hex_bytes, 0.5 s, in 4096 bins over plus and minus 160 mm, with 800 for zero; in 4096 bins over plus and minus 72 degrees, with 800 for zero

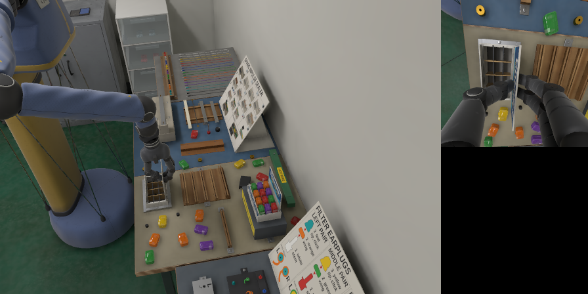R -270 1091 1041, 8 100 1, 98 -8 19, 0, tips 0 -10 176, 15 8 177, -15 8 177. Base. Camera 1188, -2 67 74, 100 3 0

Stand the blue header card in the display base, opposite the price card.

7F6801819800800800FF78006BB8AA8008F486C80090D87D800800800
